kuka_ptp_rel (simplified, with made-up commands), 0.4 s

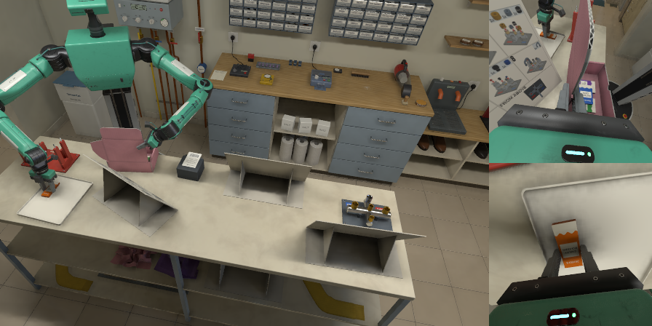R joints 68 51 -91 87 -111 68 -113, 629 -357 21, 11 -6 -99, 43 90 -1, 40. L joints 63 44 -71 86 125 -70 -82, 595 128 187, -23 -79 -57, -95 31 -5, 7. Torso joints 747. Base. Camera 1946 270 1308, -68 22 -70, 27 96 4

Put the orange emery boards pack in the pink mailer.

R: PTP_REL {A1 0.74, A2 0.41, A3 0.32, A4 0.73, A5 0.43, A6 0.96, A7 -0.04}
R: GRIP(29.0)
L: GRIP(0.0)
